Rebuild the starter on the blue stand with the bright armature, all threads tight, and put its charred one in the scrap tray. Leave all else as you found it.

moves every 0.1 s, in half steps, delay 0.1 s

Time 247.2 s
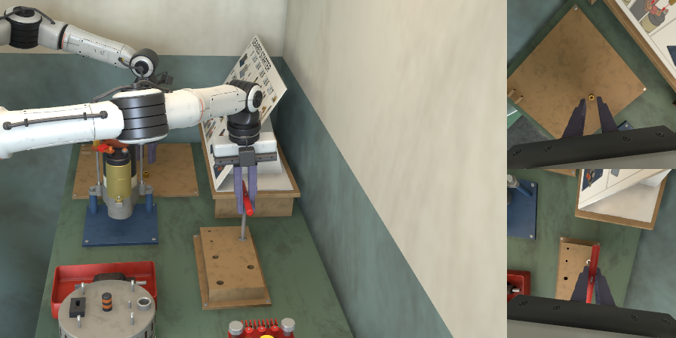C528 R508687547508600501598492516014e461606485 L441700626500600500590500457026e368616627

hold
R500476500
R500452500
R498434501500498500500
R494426502500494500500
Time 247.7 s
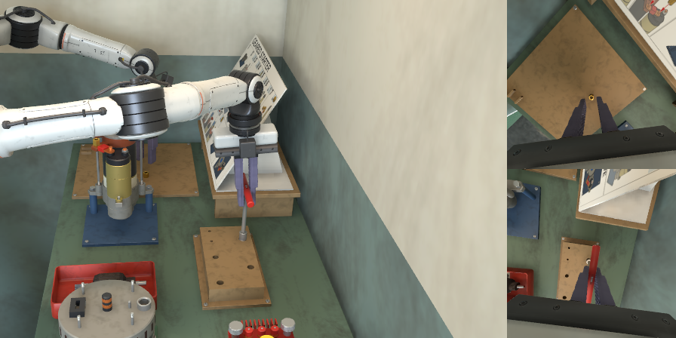C528 R508680547508600501598492516014e461604485 L441700626500600500590500457026e368616627

R485412510500478500500
R470402516500462500500
R461400521500450500500
R457402523500444500500
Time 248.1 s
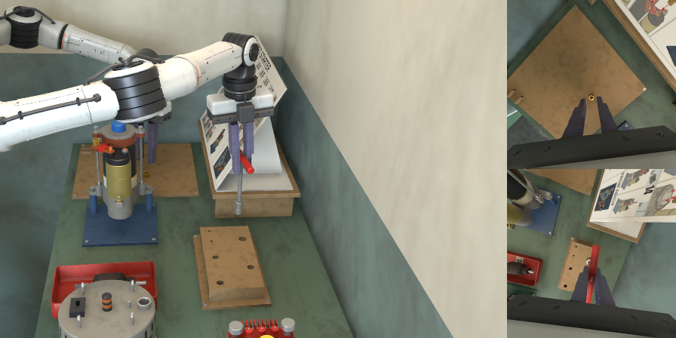C528 R503661550508600503593492536014e460596484 L441700626500600500590500457026e368616627

R454404524498440501500
R452404525498440501500
R453406527500440500500e477456519
R451408528500438500500
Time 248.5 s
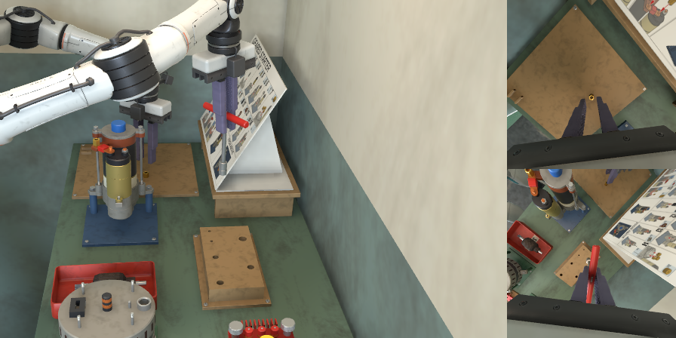C528 R493639555506600506567492574014e457587485 L441700626500600500590500457026e368616627

R441416531500430500500
R428430536500422500500
R416452543500418500500
R409470548500414500500
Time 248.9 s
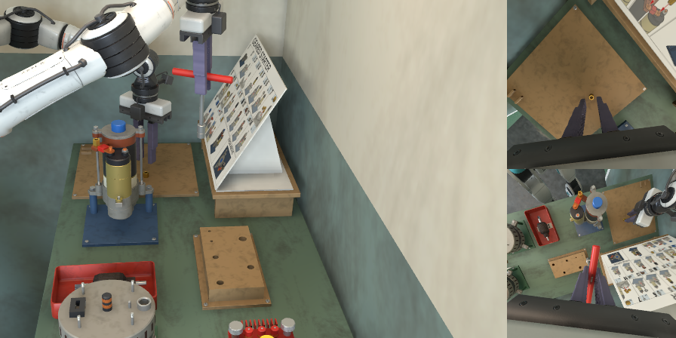C528 R479622563502600508518491598014e452579490 L441700626500600500590500457026e368616627

R405488549498412501500
R404498550499414503500
R405504548501416502500
R411506543500424500500
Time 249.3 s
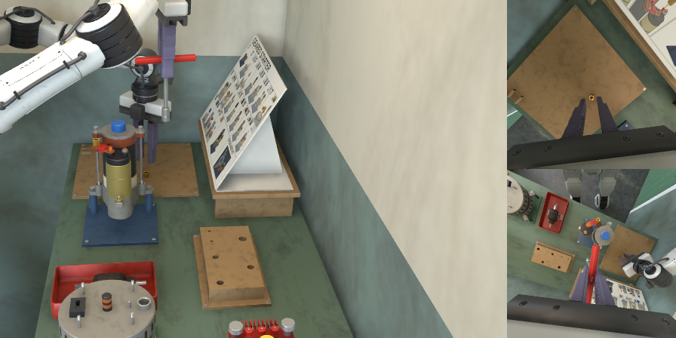C528 R458620574496600507454492589014e448578498 L441700626500600500590500457026e368616627

R442516529500450500500
R475526514501476502500
R495520504e505504496
hold
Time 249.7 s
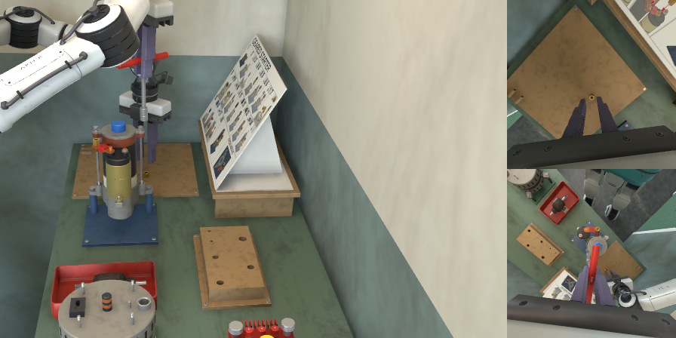C528 R447624579494600506428492569014e446580504 L441700626500600500590500457026e368616627

hold
hold
R499500498
R499500496500498500500
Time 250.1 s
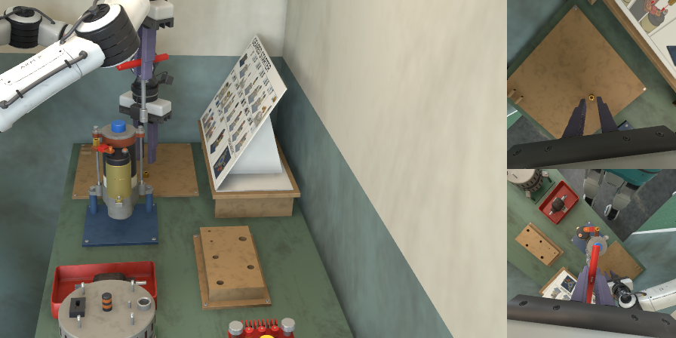C528 R447625579494600506429491569014e446580504 L441700626500600500590500457026e368616627

R496502495500494500500
R496502495500494500500
R496502495500494500500
R493502494500494500500
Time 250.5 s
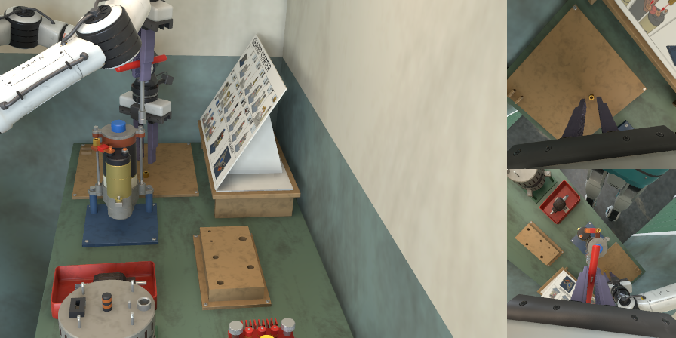C528 R447625578494600506426491567014e446580503 L441700626500600500590500457026e368616627

R493504494500494500500
R497506497
R500508500
R500508500
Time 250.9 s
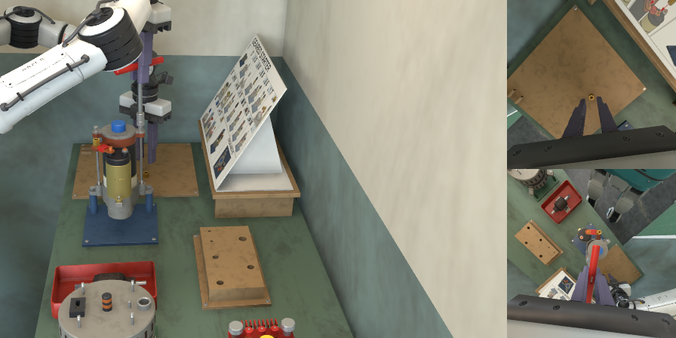C528 R446626577493600506424491564014e447580502 L441700626500600500590500457026e368616627

R500508500
R500510500
R500510500
R500506500
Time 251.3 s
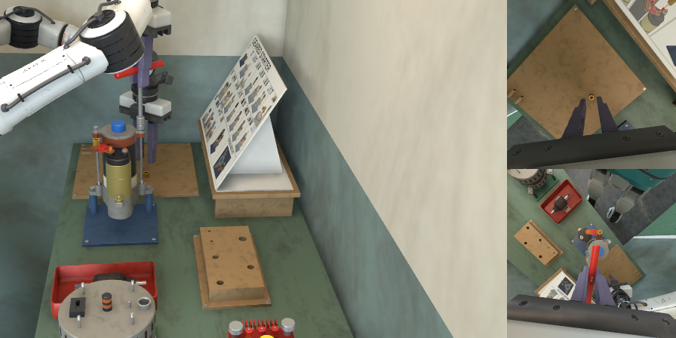C528 R446629577494600505424492564014e448581501 L441700626500600500590500457026e368616627

hold
hold
R501502502500532500500
R501502502500564500500
R501502502500576500500
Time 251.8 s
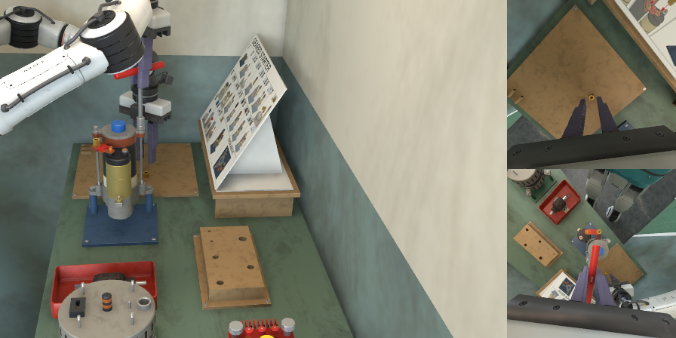C528 R446629577494600506430492571014e448581501 L441700626500600500590500457026e368616627

R503502501501576502500
R503502501503576501500e496482489
R503502501502576499500
R501502502502578499500
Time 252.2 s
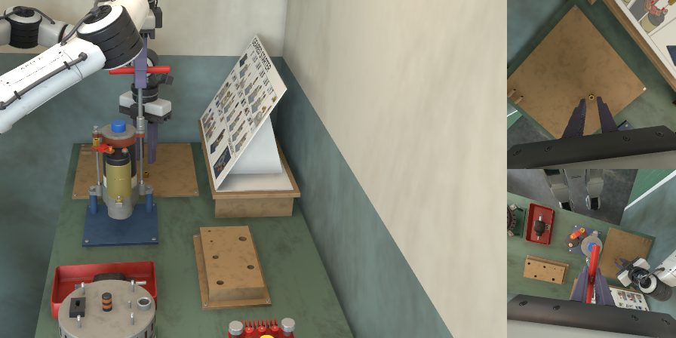C528 R446629577498600508480492598014e448578499 L441700626500600500590500457026e368616627

R503502501502578499500
R502502499502578499500
R502502499502578499500
R500502500502578499500e486480503
